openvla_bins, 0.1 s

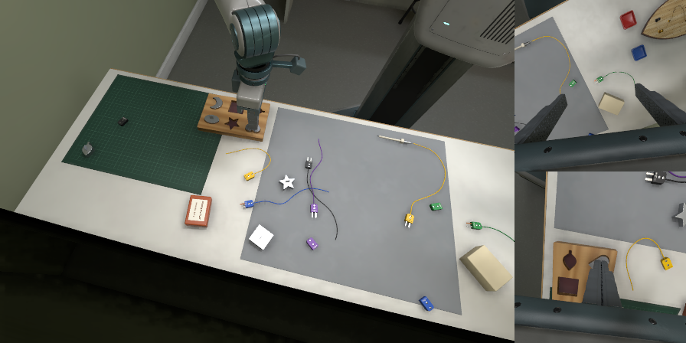R -10 -126 655, -2 42 91, -19 89 -42, 0. L 528 41 425, -3 42 91, 88 45 -18, 128. Base. Camera 1359, 3 -42 -91

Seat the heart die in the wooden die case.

128 128 128 128 128 128 0 128 128 128 128 128 128 255 128 128 128
